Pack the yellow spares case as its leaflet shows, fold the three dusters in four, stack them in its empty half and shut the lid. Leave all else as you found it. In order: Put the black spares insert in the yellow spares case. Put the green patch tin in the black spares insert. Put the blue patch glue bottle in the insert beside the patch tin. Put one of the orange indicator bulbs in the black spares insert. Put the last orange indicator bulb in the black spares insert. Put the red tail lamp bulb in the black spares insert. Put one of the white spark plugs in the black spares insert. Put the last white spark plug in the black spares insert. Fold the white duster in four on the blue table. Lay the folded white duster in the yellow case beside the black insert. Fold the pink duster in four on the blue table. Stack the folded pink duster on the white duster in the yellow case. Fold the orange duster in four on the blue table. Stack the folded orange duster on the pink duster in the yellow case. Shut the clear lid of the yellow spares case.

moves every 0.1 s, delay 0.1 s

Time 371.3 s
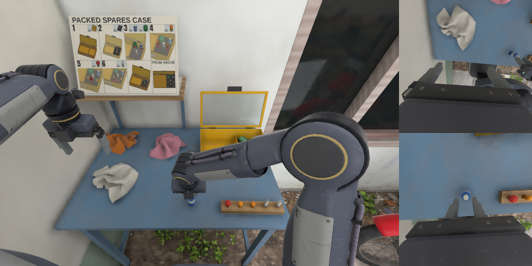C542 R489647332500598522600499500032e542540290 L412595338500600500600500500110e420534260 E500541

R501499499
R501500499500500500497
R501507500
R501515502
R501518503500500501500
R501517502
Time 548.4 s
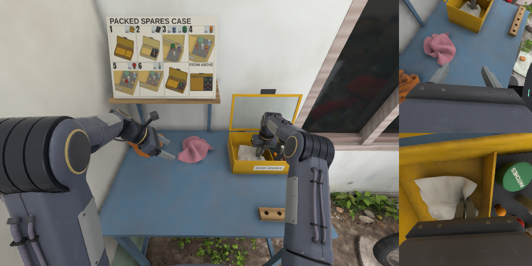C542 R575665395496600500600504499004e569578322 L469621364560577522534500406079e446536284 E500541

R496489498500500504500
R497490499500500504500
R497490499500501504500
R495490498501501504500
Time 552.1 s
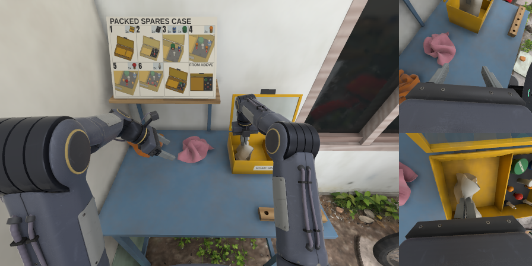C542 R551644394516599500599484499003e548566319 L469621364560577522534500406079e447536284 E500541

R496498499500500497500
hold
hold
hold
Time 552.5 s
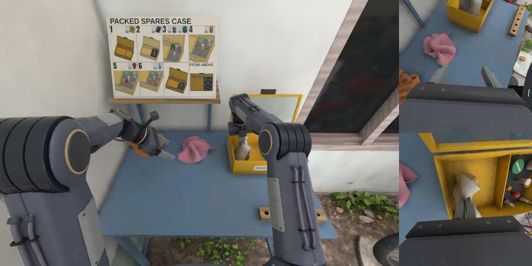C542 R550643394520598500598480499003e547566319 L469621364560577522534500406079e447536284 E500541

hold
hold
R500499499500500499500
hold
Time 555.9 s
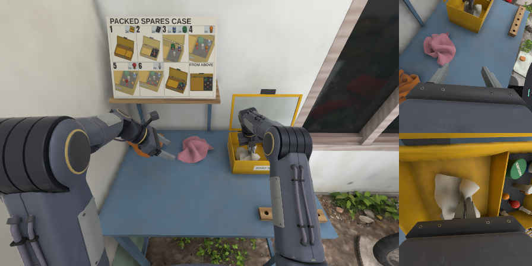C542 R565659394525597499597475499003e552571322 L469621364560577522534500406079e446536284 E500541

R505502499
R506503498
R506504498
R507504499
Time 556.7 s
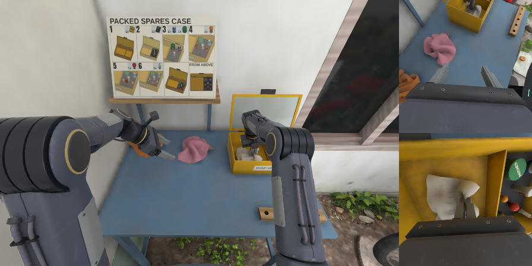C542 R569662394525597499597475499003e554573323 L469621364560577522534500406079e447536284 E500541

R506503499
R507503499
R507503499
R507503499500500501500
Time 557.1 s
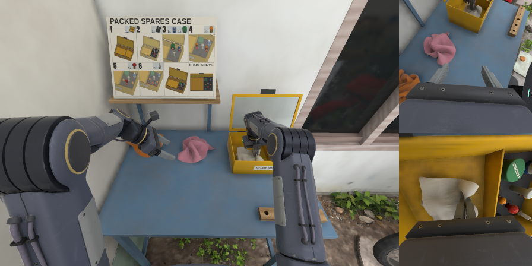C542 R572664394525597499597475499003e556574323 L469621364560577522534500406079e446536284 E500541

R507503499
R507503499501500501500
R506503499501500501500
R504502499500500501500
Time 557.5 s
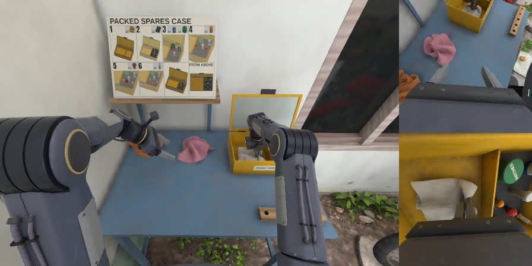C542 R575665394523597500597477498004e558574323 L469621364560577522534500406079e446536284 E500541

hold
hold
hold
R499500499500500502510
R499500499500500505514
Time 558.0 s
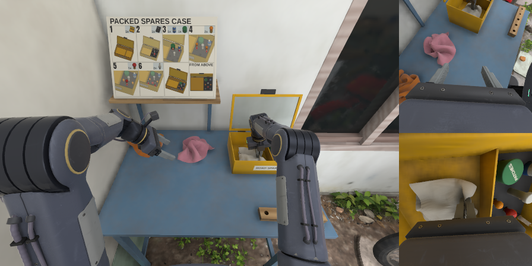C542 R576666394522598500598478499004e559575323 L469621364560577522534500406079e447536284 E500541

R499500498500501505500
R498499499500500505516
R498499499500500505500
R500499499500500505500
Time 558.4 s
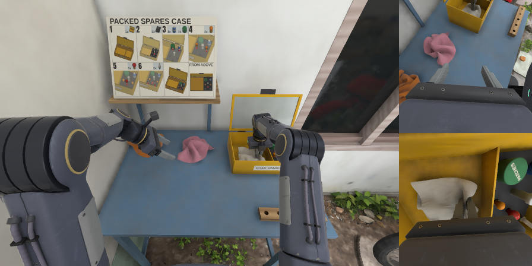C542 R575666394514599500599486498019e562575323 L469621364560577522534500406079e446536284 E500541

R499498499500500506500
R499497499500500506500
R500493499500500504500
R499489499500500503500
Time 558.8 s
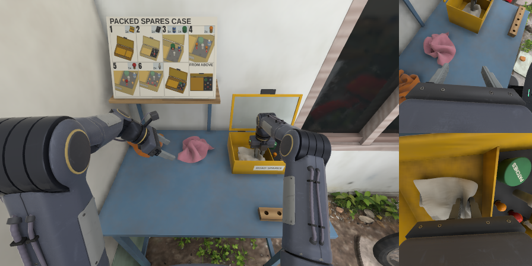C542 R575665394506600499600494498020e566575322 L469621364560577522534500406079e446536284 E500541

R499488499
R500487499500500502500
R499486499
R500487499501500501500
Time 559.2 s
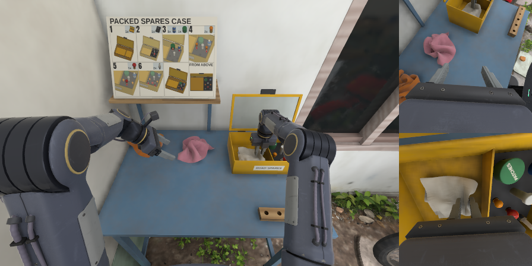C542 R575660394502600499600498498020e567573321 L469621364560577522534500406079e446536284 E500541

R499488499500500502500
R498487499500500502518
R495485501
R490482503500500500535
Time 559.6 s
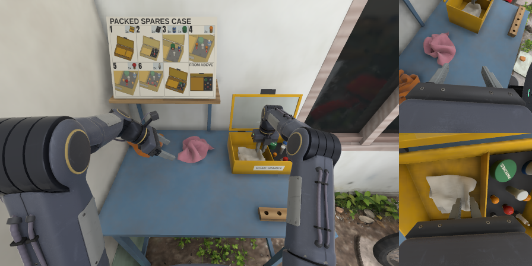C542 R574655394500600500600500498020e567571320 L469621364560577522534500406079e446536284 E500541

R488480504
R489481503500500500540
R490481503500500500535
R489481504500500500538
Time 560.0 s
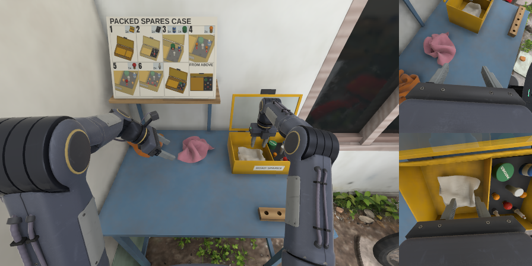C542 R570647396500600500600500498059e564570320 L469621364560577522534500406079e446536284 E500541

R488482504
R489482503
R494489501
hold
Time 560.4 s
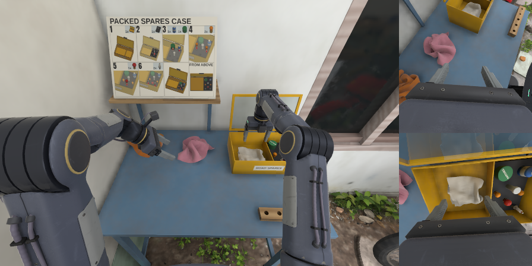C542 R565639398500600500600500498090e561570320 L469621364560577522534500406079e446536284 E500541

hold
R501502498500508500493
R501504498500516500486
R501504497500518500500
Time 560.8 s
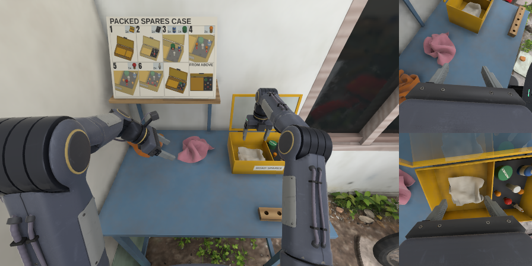C542 R565640398500600500599500490090e561570320 L469621364560577522534500406079e446536284 E500541

R501505497500519500479
R501505497501519500500
R501505497501518500493
R501504497500518500500
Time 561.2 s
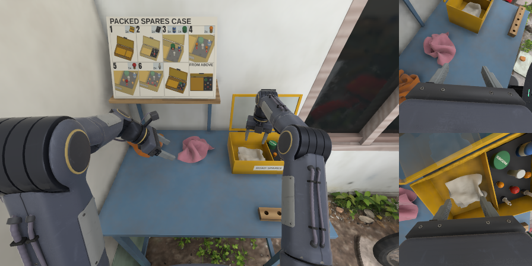C542 R566642397500600500593500462063e561569320 L469621364560577522534500406079e446536284 E500541

R501505498500518500493
R501505498500518500500
R501504497500518500493
R500504497500518500500
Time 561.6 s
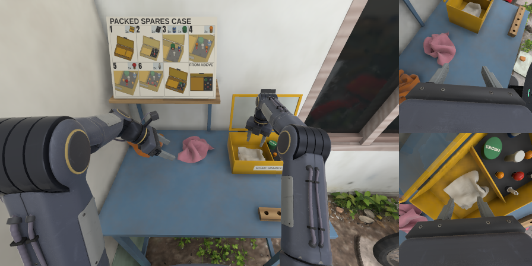C542 R566645397500600500578500438049e560570320 L469621364560577522534500406079e446536284 E500541

R501505497501518500494
R501505497501518500500
R501504497500519500493
R501505497500519500500
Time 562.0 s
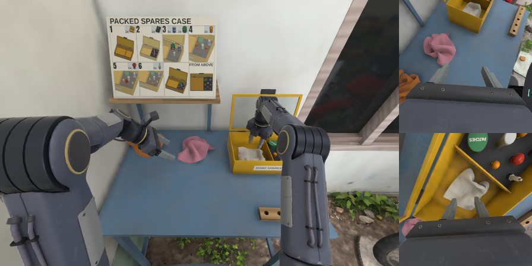C542 R566647396500600500558500419036e559569320 L469621364560577522534500406079e446536284 E500541

R501505497500518500493
R501504497500518500500
R501505497500518500493
R500505498500518500500
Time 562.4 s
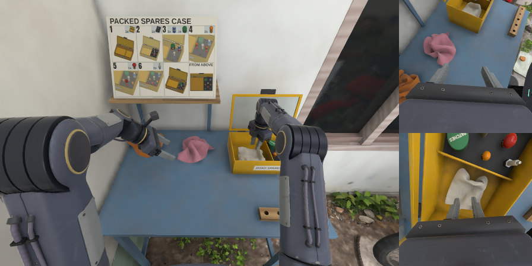C542 R567650395500600500533500405022e558569320 L469621364560577522534500406079e446536284 E500541

R501505498501518500493
R501505497501518500500
R501505497500517500500
R501508498500510500500
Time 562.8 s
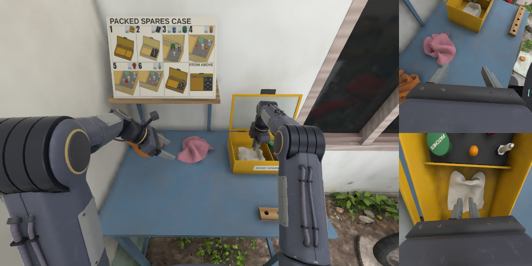C542 R568652395500600500505500400014e557569320 L469621364560577522534500406079e446536284 E500541

R502511498
R504513498500501500500
R504513498
R503513499
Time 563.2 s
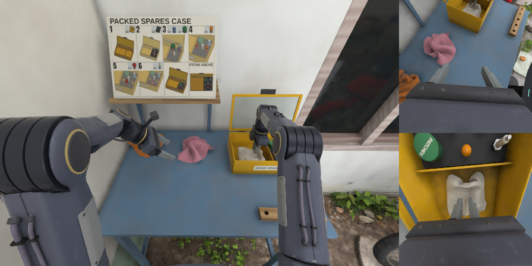C542 R569657394500600500499500400014e557571321 L469621364560577522534500406079e446536284 E500541

R503513499
R503513498
R503512498
R505507499
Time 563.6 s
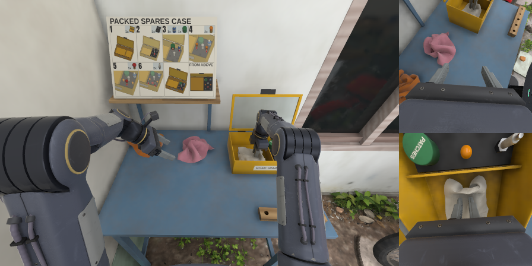C542 R570664394500600500499500400014e558574323 L469621364560577522534500406079e446536284 E500541

R506502499
R507500499
R507500499
R507501499
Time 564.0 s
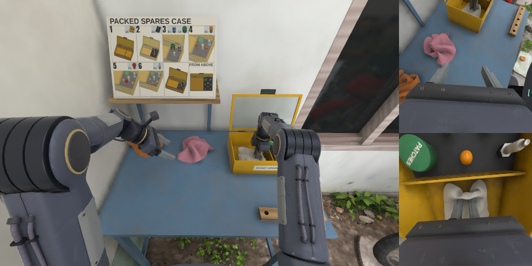C542 R573665394500600500499500400014e560575323 L469621364560577522534500406079e446536284 E500541

R506501499
R506500499
R506500499
R506500499
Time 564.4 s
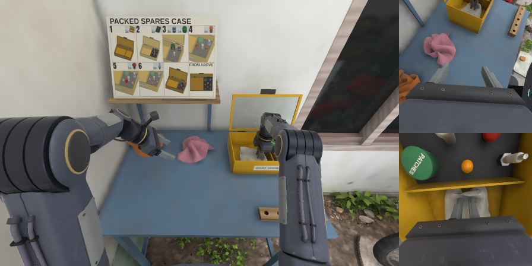C542 R576666394500600500499500400014e561575323 L469621364560577522534500406079e446536284 E500541

R506500499
R506501499
R506501499
R506501499
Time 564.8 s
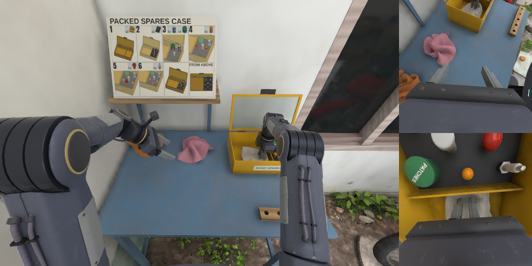C542 R578666394500600500499500400014e562576323 L469621364560577522534500406079e446536284 E500541

R507501499
hold
hold
hold
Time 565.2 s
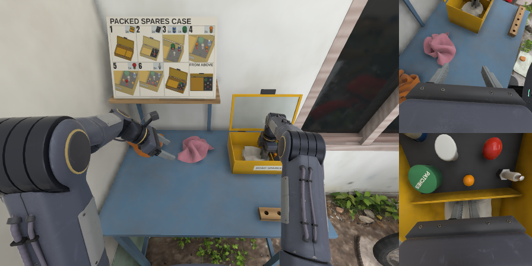C542 R581666394500600500499500400014e563577323 L469621364560577522534500406079e446536284 E500541

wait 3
R500501498500500500508
R500502498500500500516
hold
hold
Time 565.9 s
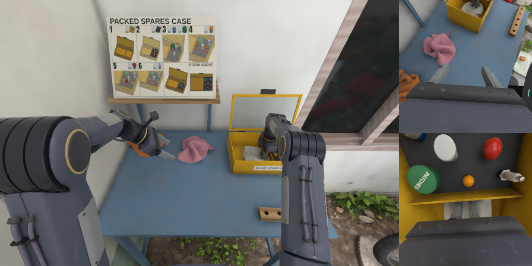C542 R581667394500600500499500400014e563577323 L469621364560577522534500406079e446536284 E500541

hold
hold
hold
R500500498500500500508
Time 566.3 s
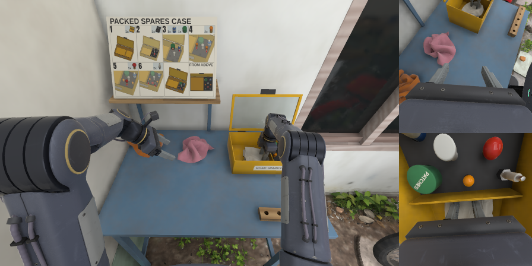C542 R581667394500600500499500400030e563577323 L469621364560577522534500406079e446536284 E500541

hold
R500500499500500500509
hold
R500500499500500500508
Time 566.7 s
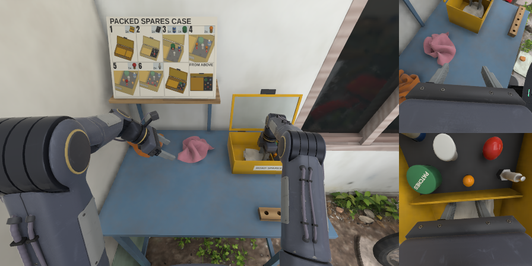C542 R581667394500600500499500400046e564577323 L469621364560577522534500406079e446536284 E500541

hold
R500500499500500500508
hold
R500500498500500500509
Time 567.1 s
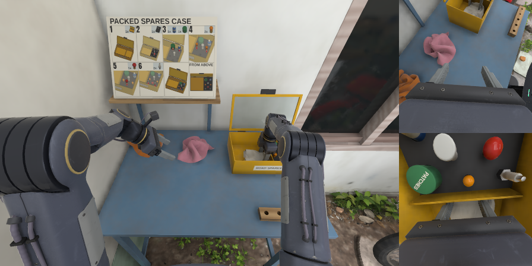C542 R581667394500600500499500400061e564577324 L469621364560577522534500406079e446536284 E500541

hold
R500499499
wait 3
R500497499
R500494499
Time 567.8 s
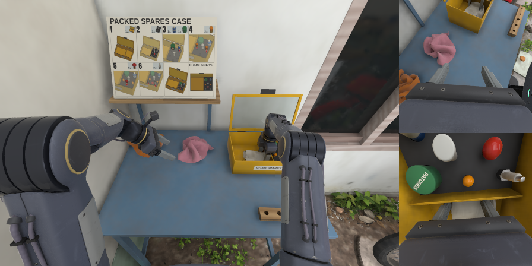C542 R581667394500600500499500400070e564577323 L469621364560577522534500406079e446536284 E500541

R499490499
R499488499
R500487499500499499500
R500487499
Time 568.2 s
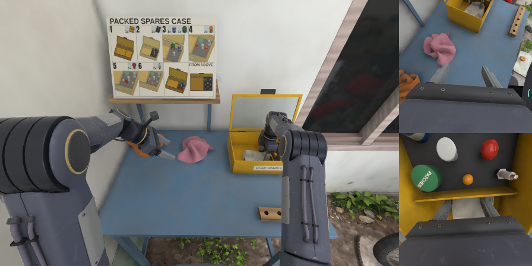C542 R580663394500600500499500400070e563575322 L469621364560577522534500406079e446536284 E500541

R499486499
R499486499501500500507
R497484499
R494481498500500500513
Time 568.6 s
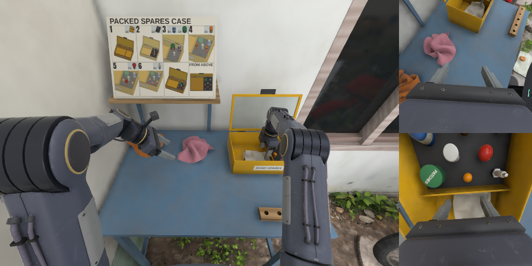C542 R580657394500600501500501400070e563571321 L469621364560577522534500406079e446536284 E500541

R492480498
R493480498500500500515
R493480498
R493480497500500500507
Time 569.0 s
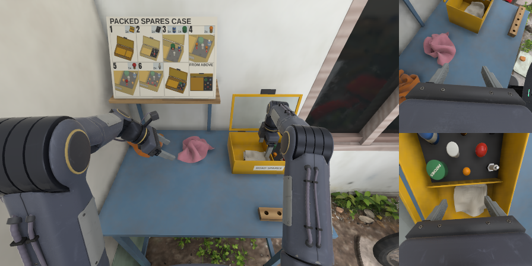C542 R577649393500600501500501400091e561567319 L469621364560577522534500406079e446536284 E500541

R493481497
R493481498
R495485498
R497490498
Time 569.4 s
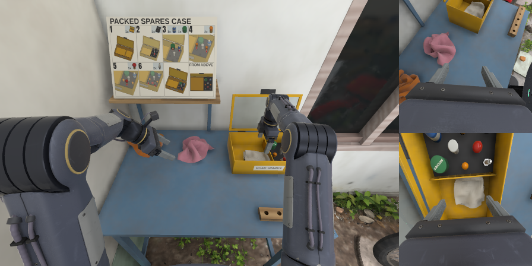C542 R574640393500600501500501400098e560564317 L469621364560577522534500406079e446536284 E500541

hold
R499498499500500500503
hold
hold
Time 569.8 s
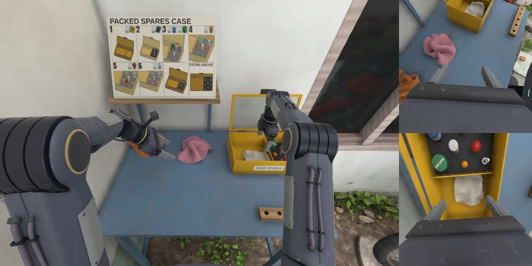C542 R574639393500600500500500400098e559564316 L469621364560577522534500406079e446536284 E500541

hold
hold
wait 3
R498499499 L499499499 B500498500
R497499499 L497499499 B500497500
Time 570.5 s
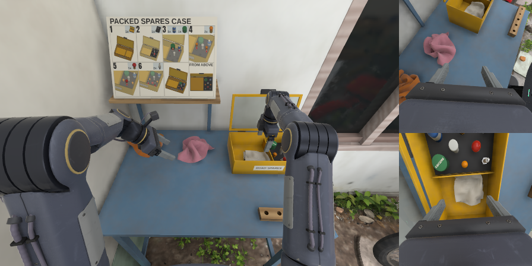C542 R574639393500600500500500400101e559564316 L469621364560577522534500406079e447536284 E500541

R496500499 L496499499 B500496500
R494499498 L494499499 B501495499
R493499498 L493499498 B501493500
R493499499 L492500498 B500492500
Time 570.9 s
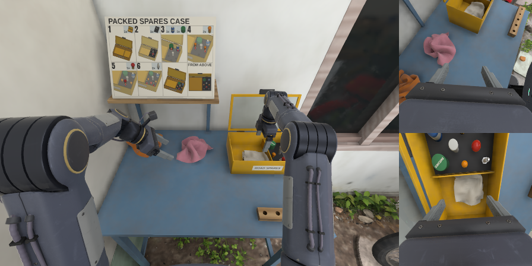C542 R571639392500600500500500400101e559563316 L467621364560577522534500406079e446536284 E500541

R491499498 L491500498 B500491500
R490499498 L490499498 B501490500
R488500499 L489499499 B501489500
R488500498 L488500499 B501488500
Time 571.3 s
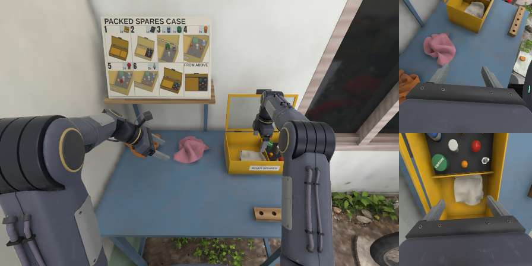C542 R567639392500600500500500400101e557563316 L463621363560577522534500406079e444536285 E500541

R487499497 L487499498 B501487500
R486499498 L486499498 B501486500
R486499498 L486499498 B501485500
R485499498 L485499498e498502504 B501484500
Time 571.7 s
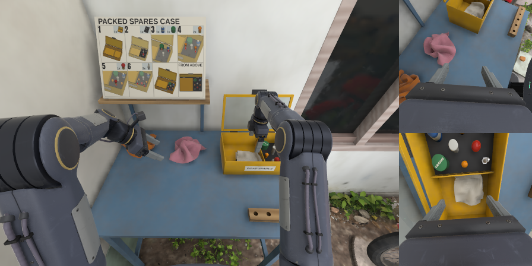C542 R561639392500600500500500400101e554561315 L457621363560577522534500406079e442537285 E500541

R485499498 L485499498e498503505 B501484500
R484499498 L484500498e497503505 B501484500
R483499498 L483500498 B501484500
R484500498 L484499498 B501484500
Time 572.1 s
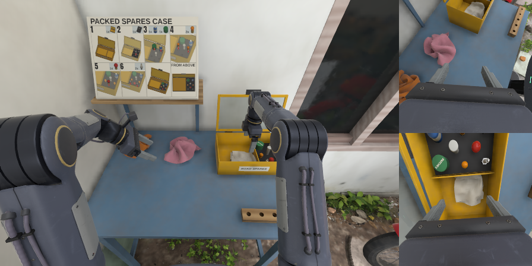C542 R554639391500600500500500400101e551560315 L450621363560577522534500406079e441538286 E500541

R484500498 L484499498 B501484500
R483499498 L484499498 B501483500
R484499498 L484500498 B501483500
R484499498 L485499498 B501484500
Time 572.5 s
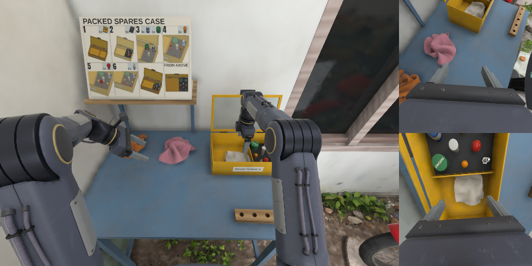C542 R547639391501600500500500400101e547560315 L443621362560577522534500406079e438538287 E500541

R485499498 L485499498 B501485500
R486499498 L485499498 B501485500
R486499498 L486500498 B501485500
R487499498 L488500498 B500486500
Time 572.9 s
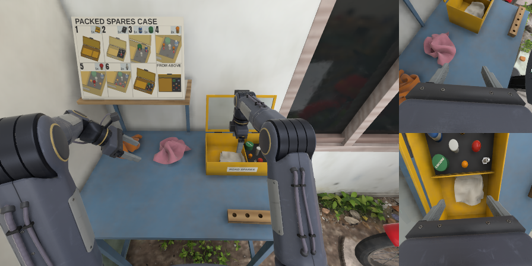C542 R540639391500600500500500400101e544560314 L436621362560577522534500406079e435539289 E500541

R487499498 L488499498 B500487500
R488499498 L488499498e499504506 B501489500
R490500499 L490499499e500504507 B501490500
R491500499 L491500499 B501490500
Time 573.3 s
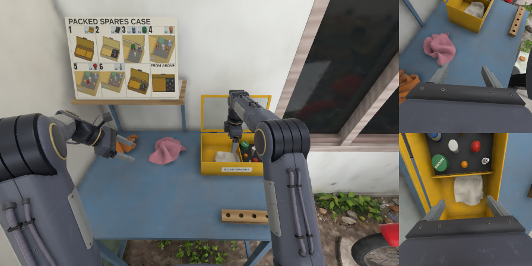C542 R535639390500600500500500400101e541560314 L430620362560577522534500406079e434540290 E500541

R492499498 L492499498 B501491500
R493499498 L494499498 B500492500
R494499498 L494499498 B500494500
R496499498 L496499498 B500495500
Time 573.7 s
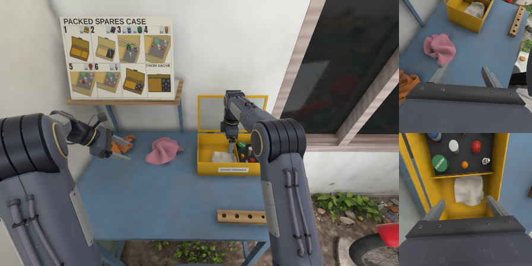C542 R531639390500600500500500400101e539560314 L427621361560577522534500406079e432541291 E500541

R497499499 L496500499 B500496500
hold
R500499499 L500499499
hold
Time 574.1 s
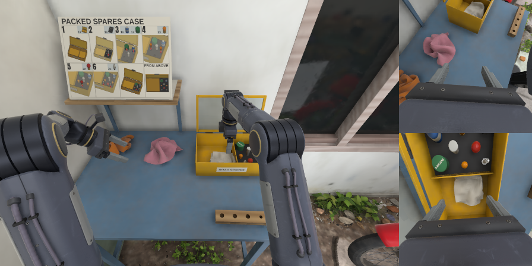C542 R530639390500600500500500400101e539560314 L426621361560577522534500406079e432541291 E500541

hold
hold
R499500498500496500496
R497501497500492500489
